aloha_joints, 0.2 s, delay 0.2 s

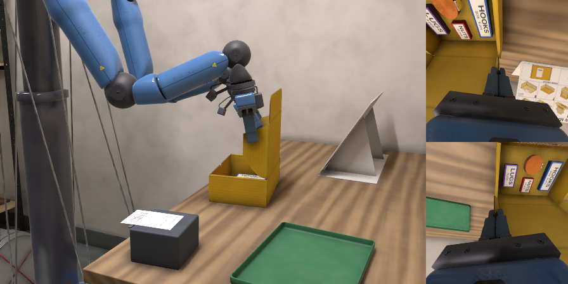R joints -10 24 90 0 -102 -1, 606 -120 198, 21 4 -98, -20 98 -1, 6. L joints -7 7 101 5 -72 -8, 600 133 164, 57 -15 -81, 25 97 0, 6. Torso joints 770. Base. Camera 793 -1267 454, -24 94 -23, 97 25 1
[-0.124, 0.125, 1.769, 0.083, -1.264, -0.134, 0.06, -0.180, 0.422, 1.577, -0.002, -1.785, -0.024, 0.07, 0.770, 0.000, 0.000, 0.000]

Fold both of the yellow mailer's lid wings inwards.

[-0.263, 0.133, 1.755, -0.187, -1.273, 0.299, 0.00, -0.234, 0.432, 1.563, -0.071, -1.788, 0.299, 0.00, 0.770, 0.000, 0.000, 0.000]
